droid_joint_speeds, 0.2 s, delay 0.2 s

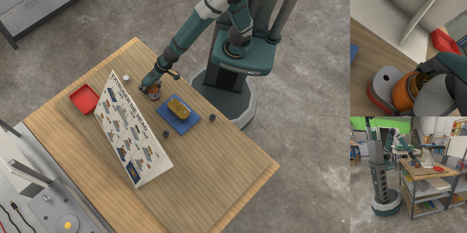R joints 49 13 128 1 5, 389 -349 830, 4 3 -100, 61 -79 0, 50, tips 15 14 125, 21 78 125, 4 78 125. Torso joints 487. Base. Camera 1040 -69 2137, -38 -9 -92, -27 96 1

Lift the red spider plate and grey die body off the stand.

[0.00, 0.00, -0.01, 0.01, 0.00, 0.30, -0.001, -0.051, -0.004, 0.001, 0.047, 0.001, -0.001, 0.046, 0.002, -0.001, 0.000, 0.000, 0.00]
